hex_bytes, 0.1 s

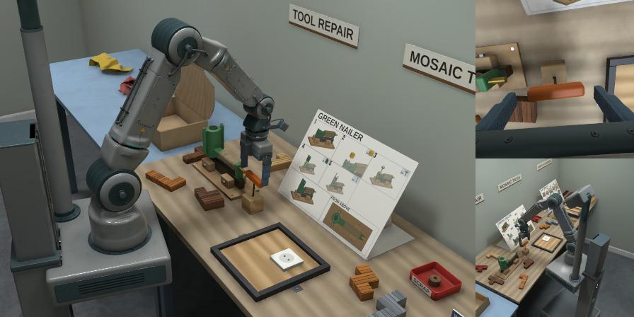R 50 846 1475, -4 100 1, 50 3 -87, 110. Base. Camera 980, 0 48 88, 100 0 0

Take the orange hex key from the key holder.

7FD80587380080080000A800800800
